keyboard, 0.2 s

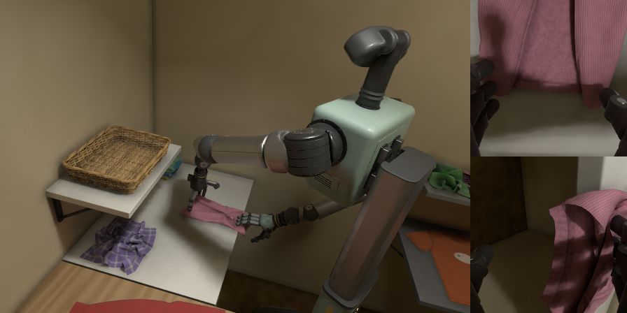R 195 1066 1054, -77 62 13, -61 -78 10, 116, tips 0 -68 145, 23 66 146, 0 66 147, -23 66 147. L -62 984 1139, -10 100 2, -25 0 -97, 105, tips 0 62 145, 23 -61 146, 0 -60 147, -23 -61 147. Base. Camera 1833, 7 53 84, 99 -13 0

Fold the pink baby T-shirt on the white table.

R> x1 L> f1 w1
